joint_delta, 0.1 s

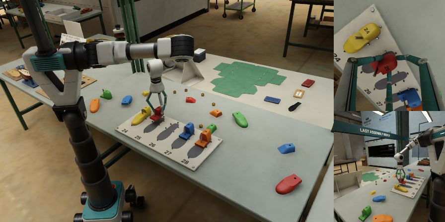R joints 67 108 -102 127 -105 59 -58, 194 -433 75, -1 2 -100, -18 -98 -1, 45, tips 0 -29 199, 23 14 199, -26 14 199. Torso joints 491. Base. Camera -1084 -565 954, 82 6 -57, 0 -100 -10

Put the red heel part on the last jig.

R490484486489485483507485t500513497i486491496m517488495 B500500500
